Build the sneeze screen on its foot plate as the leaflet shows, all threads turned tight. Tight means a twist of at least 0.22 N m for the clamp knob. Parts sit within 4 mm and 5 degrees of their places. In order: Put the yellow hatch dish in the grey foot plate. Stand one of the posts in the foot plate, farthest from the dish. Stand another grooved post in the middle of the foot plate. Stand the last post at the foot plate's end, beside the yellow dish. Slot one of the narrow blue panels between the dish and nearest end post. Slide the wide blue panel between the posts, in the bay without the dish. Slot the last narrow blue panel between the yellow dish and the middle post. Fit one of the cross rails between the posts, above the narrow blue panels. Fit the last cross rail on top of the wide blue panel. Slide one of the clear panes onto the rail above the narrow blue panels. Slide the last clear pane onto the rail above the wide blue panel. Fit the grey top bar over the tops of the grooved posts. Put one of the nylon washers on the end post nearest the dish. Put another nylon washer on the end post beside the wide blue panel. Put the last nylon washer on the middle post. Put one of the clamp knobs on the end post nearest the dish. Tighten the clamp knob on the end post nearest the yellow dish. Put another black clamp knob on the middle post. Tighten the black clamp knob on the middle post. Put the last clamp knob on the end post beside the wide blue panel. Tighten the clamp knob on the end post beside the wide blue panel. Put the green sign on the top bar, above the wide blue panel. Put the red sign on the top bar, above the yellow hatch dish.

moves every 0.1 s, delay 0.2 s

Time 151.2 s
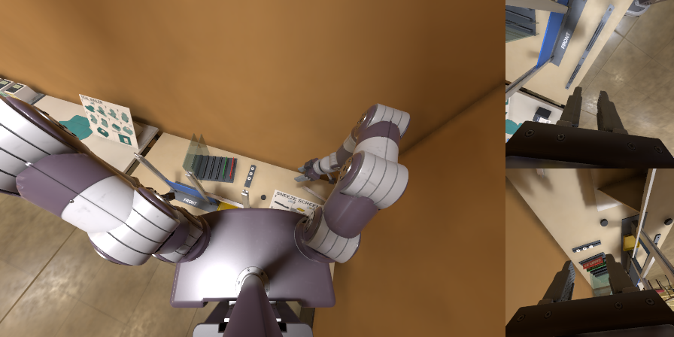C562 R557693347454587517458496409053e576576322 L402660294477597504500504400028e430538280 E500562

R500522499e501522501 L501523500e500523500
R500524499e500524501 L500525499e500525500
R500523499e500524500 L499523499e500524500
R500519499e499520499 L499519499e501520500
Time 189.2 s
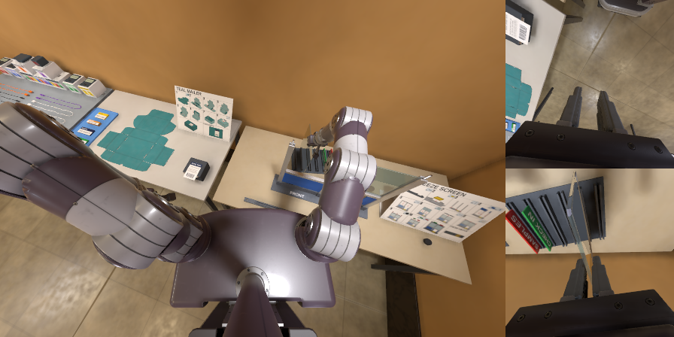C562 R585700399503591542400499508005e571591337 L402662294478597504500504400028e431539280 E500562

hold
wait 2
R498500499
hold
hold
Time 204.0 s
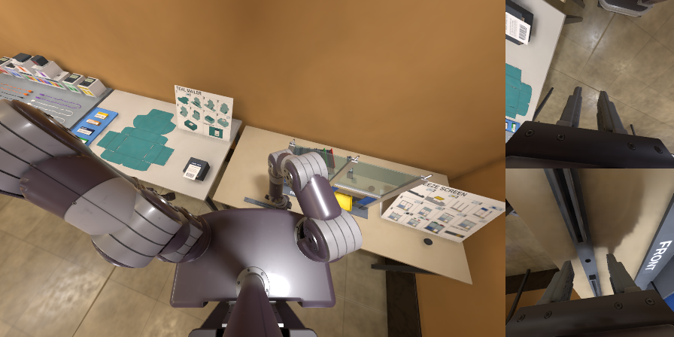C562 R551750314541591488530499595056e526630327 L402661294478597504500504400028e431539280 E500562

hold
hold
R501500499500500501460
R501500499500500501460
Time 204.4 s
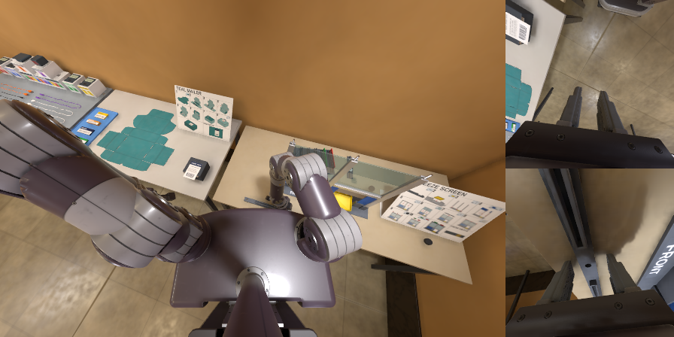C562 R553754314541591489530498595056e527632326 L402661294478597504500504400028e431539280 E500562

R501500500500500500460
R501500500500500500475
hold
hold
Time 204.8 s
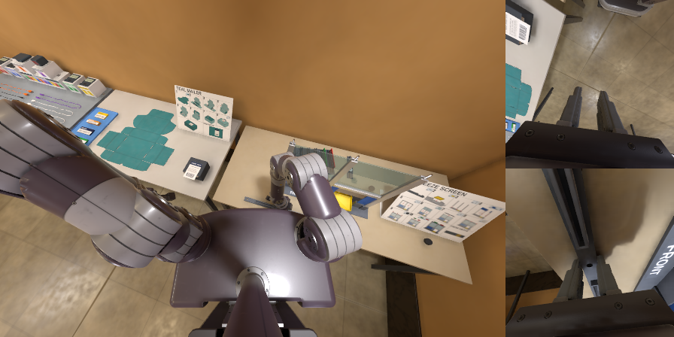C562 R553754314540591489530499595026e528632326 L402661294478597504500504400028e431539280 E500562

R501491499
R501481500
R502471501
R504462501499501499500
R509457504498501499500
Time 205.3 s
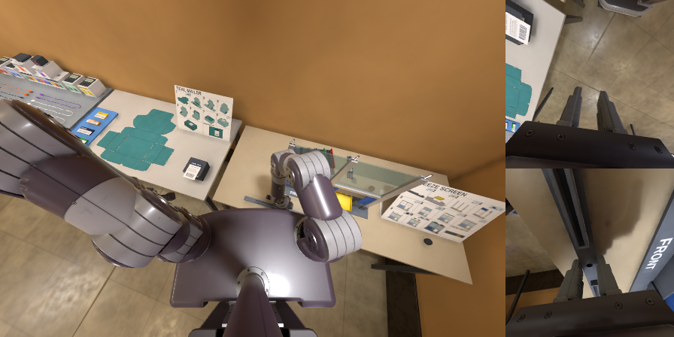C562 R553748314540591489530499595026e528629326 L402661294478597504500504400028e431539280 E500562

R514455507498501499500
R518453509498501499500
R520451510497501498500
R521451510497501498500
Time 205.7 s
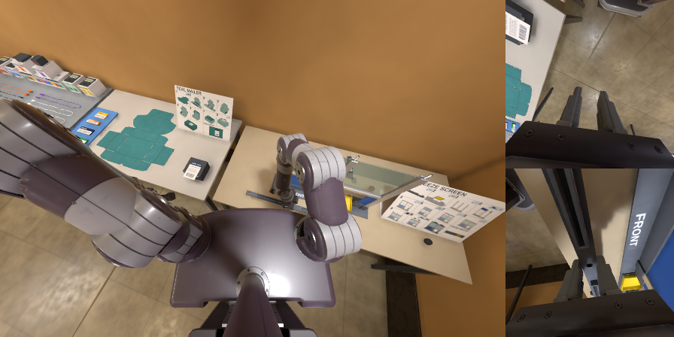C562 R556732316540591487530500595026e532611330 L402661294478597504500504400028e431539280 E500562

R521451509498501499500
R521450508
R521450507499501499500
R522451507
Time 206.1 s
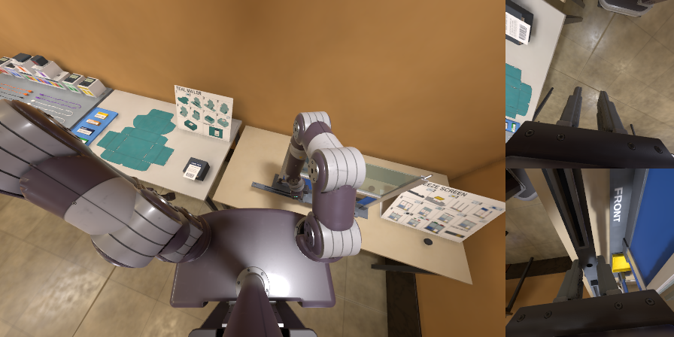C562 R566709321540590484531503595026e541590333 L402661294478597504500504400028e431539280 E500562

R522451506499501499500
R522450505
R522450505
R522450505500501499500
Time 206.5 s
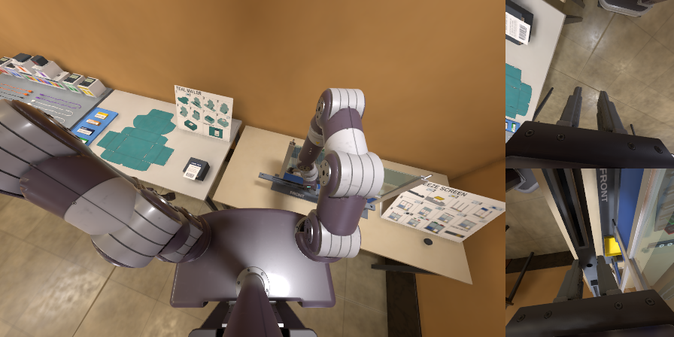C562 R574690324540590483532503595026e550569329 L402661294478597504500504400028e431539280 E500562

R523451504
R523451504501500499500
R523451505
R522451505501501499500
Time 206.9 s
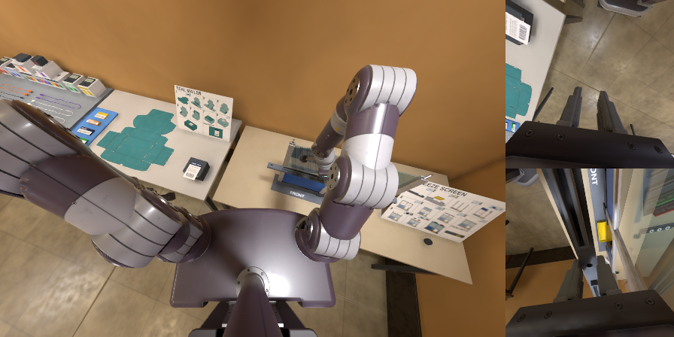C562 R584666327540590484532503595026e556550318 L402661294478597504500504400028e431539280 E500562

R522451505
R522452506501500499500
R522454508501500500500
R520462508501500500500
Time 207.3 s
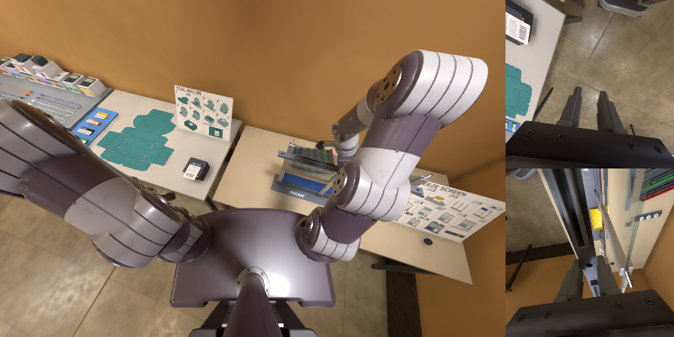C562 R594645329540590485532501595026e558537303 L402661294477597504500504400028e431539280 E500562

R516472507
R509484504501500499500
hold
hold
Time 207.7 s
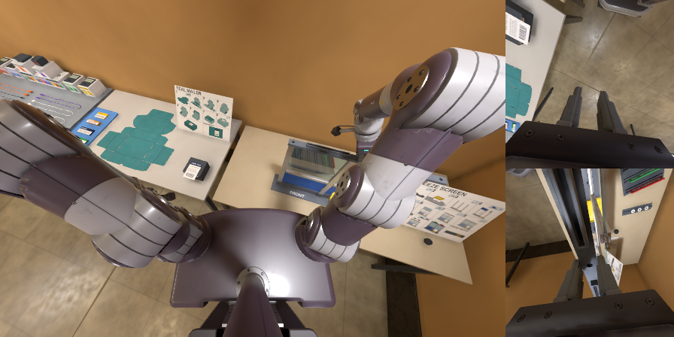C562 R602631332540591487531500595026e558532294 L402661294477597504500504400028e431539280 E500562

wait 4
R499498499
hold
hold
hold
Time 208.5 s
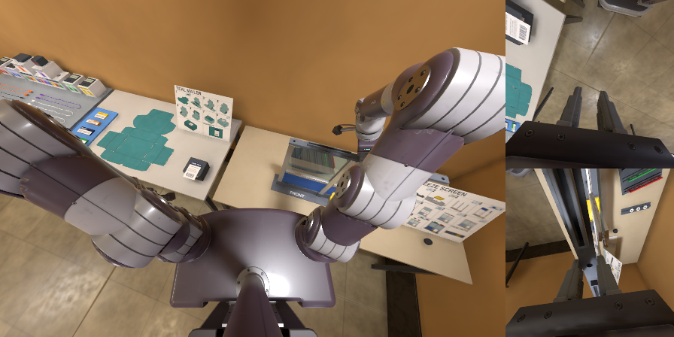C562 R602631332540591487531499595026e558532293 L402661294477597504500504400028e431539280 E500562

R501500506
R503502513
R505504516
R505506516
R503506512
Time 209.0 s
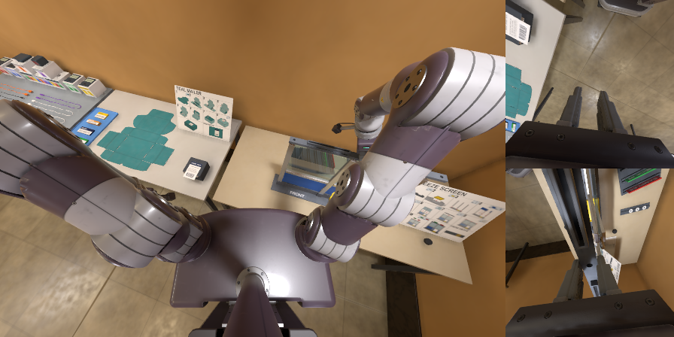C562 R602631335540591487532500595026e559533296 L402661294478597504500504400028e431539280 E500562

R501504505
R500502500
hold
hold
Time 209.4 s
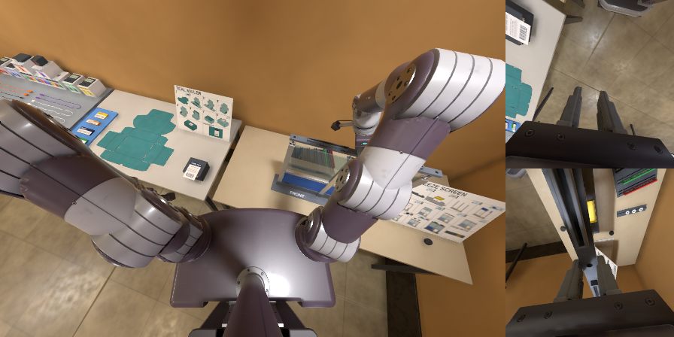C562 R604635340540591487531500595026e561536300 L402661294477597504500504400028e431539279 E500562

hold
R500498499500500499500
R500498499500500498500
R500499499
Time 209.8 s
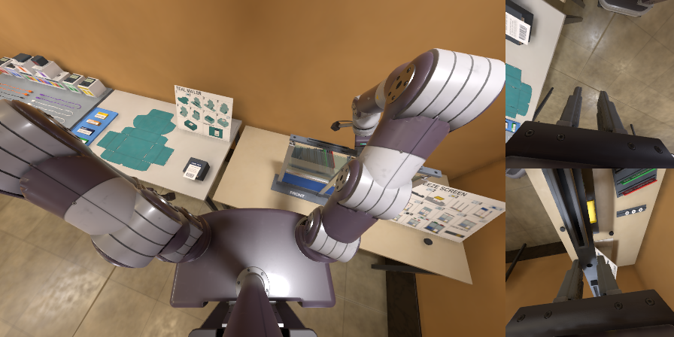C562 R604635341540591487531499595026e561536301 L402661294477597504500504400028e431539280 E500562

R499501499
R499503499
R499505499500500501500
R499505499500500502500
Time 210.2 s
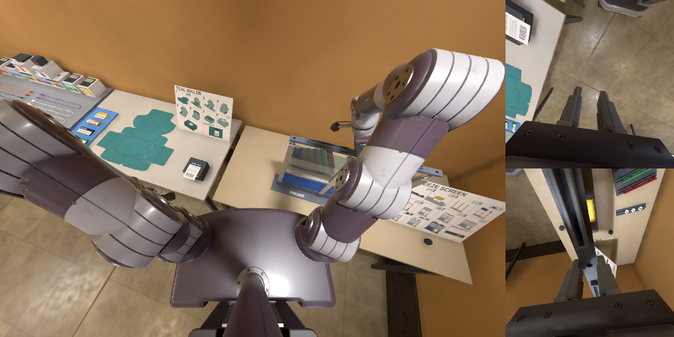C562 R604636341542590487531499595026e561536301 L402661294477597504500504400028e431539280 E500562

R500503499
R500501499501500501500
hold
R499498498
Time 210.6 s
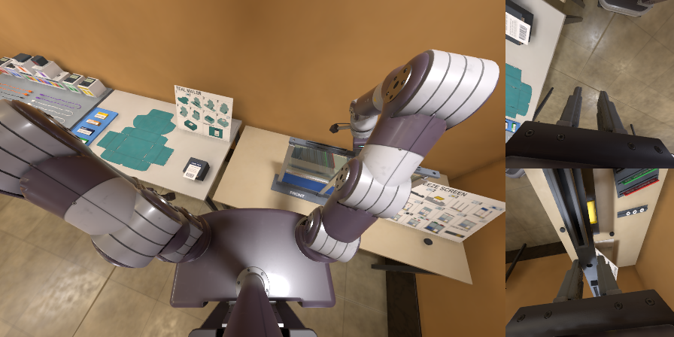C562 R604638341540591487532500595026e562537303 L402661294477597504500504400028e431539280 E500562

hold
hold
hold
R499501499
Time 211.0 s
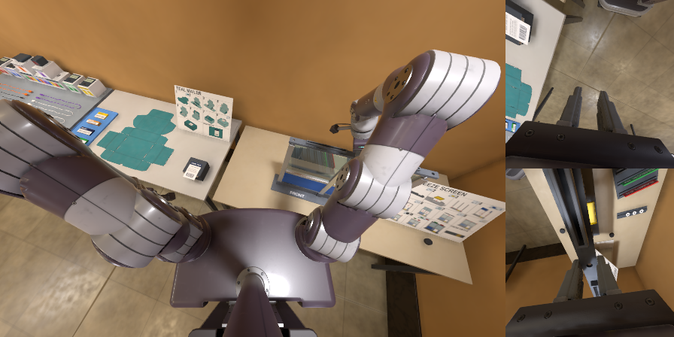C562 R604639340540591488532499595026e562537303 L402661294477597504500504400028e431539280 E500562

R499505499500500501500
R499507499
R499508500500500501500
R499507499
R499504499
